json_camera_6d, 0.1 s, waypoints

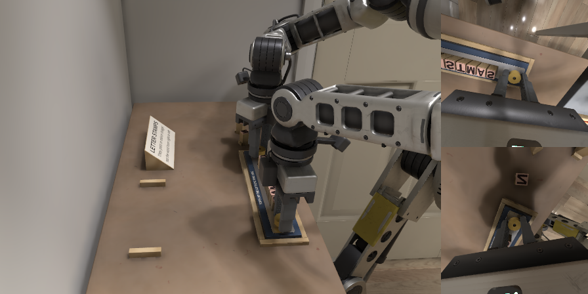R 84 3 847, -2 86 52, 74 -33 58, 25. L 104 118 656, -3 86 51, 12 51 -85, 25. Base. Camera 468, 2 -86 -51
{"right": {"position": [0.084, 0.003, 0.847], "rotation": [-0.671, -0.396, 0.627, 0.741, -0.331, 0.584], "gripper": 0.025}, "left": {"position": [0.104, 0.118, 0.656], "rotation": [0.992, -0.043, 0.120, 0.125, 0.512, -0.850], "gripper": 0.025}, "base": [0.000, 0.000, 0.000]}

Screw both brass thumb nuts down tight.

{"right": {"position": [0.084, 0.004, 0.846], "rotation": [-0.600, -0.423, 0.679, 0.799, -0.293, 0.524], "gripper": 0.018}, "left": {"position": [0.103, 0.118, 0.654], "rotation": [0.999, 0.002, 0.040, 0.033, 0.514, -0.857], "gripper": 0.017}, "base": [0.000, 0.000, 0.001]}
